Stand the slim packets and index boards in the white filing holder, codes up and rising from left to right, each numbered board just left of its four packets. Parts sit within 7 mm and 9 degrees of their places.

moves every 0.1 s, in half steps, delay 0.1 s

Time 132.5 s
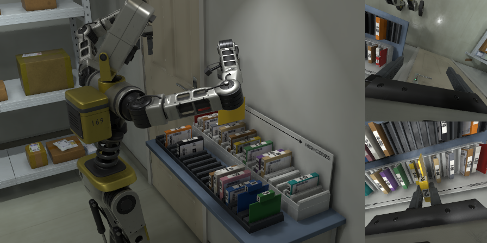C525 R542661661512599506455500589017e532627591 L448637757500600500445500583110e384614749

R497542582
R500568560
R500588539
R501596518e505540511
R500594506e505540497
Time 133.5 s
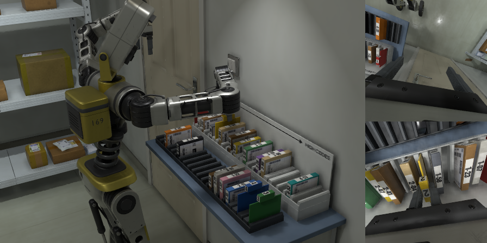C525 R542695679513599506455500589017e533641603 L448637757500600500445500583110e384614749

hold
hold
hold
R500502500500500500514
R500502500500500500508
hold
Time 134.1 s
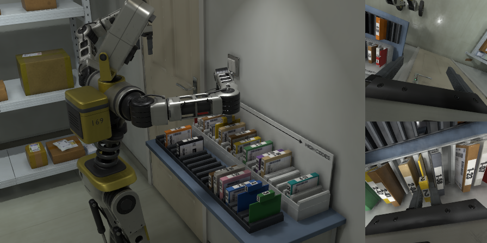C525 R542697678513599506455500589028e533642603 L448637757500600500445500583110e384613749

hold
R500488500
R500468500
R500442500
R498416499
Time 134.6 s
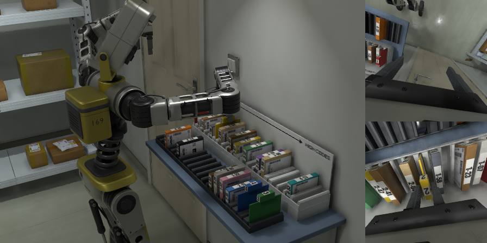C525 R542692678513599506455500589025e533639603 L448637757500600500445500583110e384613749

R493404498
R486408495e494454500
R475434490e495462495
R461472488
R449514481500500500503
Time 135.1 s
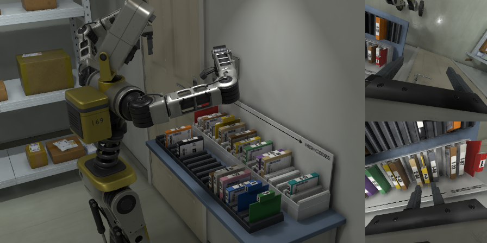C525 R537671677513599507455500589025e532630602 L448637757500600500445500583110e384614749

R436546476
R424562473
R420566474
R420566472
R420568472e502522499
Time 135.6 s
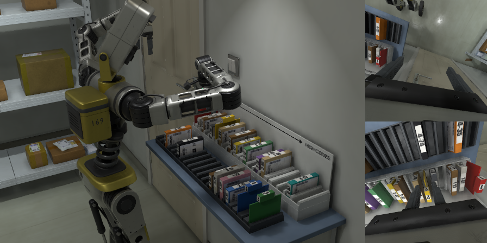C525 R519685670513599507455500589028e534637598 L448637757500600500445500583110e384614749

R422568473
R427570474
R443564480
R468552490
R489534497
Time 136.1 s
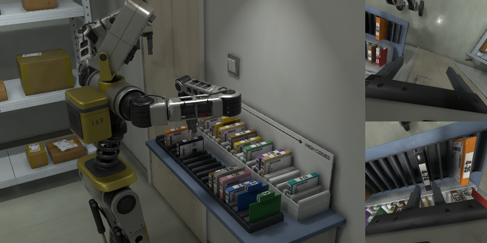C525 R500702663513599507455500589028e534645600 L448637757500600500445500583110e384613749

R498516499
hold
hold
R502520499
R502542501
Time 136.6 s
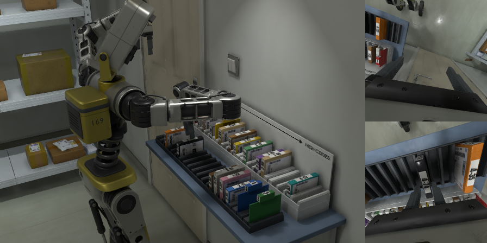C525 R500706663513599507455500589028e534646600 L448637757500600500445500583110e384613749

R502550499
R500546500
R500530500
R500512500
R500502500
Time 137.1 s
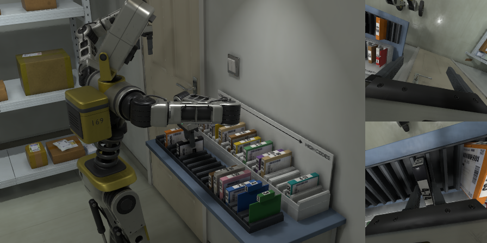C525 R500717663513599507455500589028e533652600 L448637757500600500445500583110e384613749

hold
R500500500500500500472
hold
hold
hold
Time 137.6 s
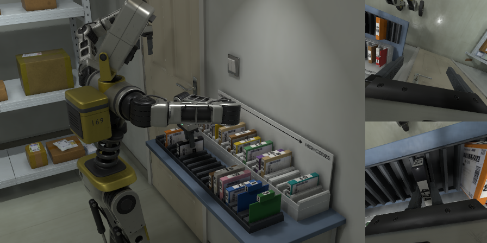C525 R500717663513599507455500589021e533652600 L448637757500600500445500583110e384613749

R500496500
R500480500
R500456500e502468501
R500426500
R500402500
R500392500
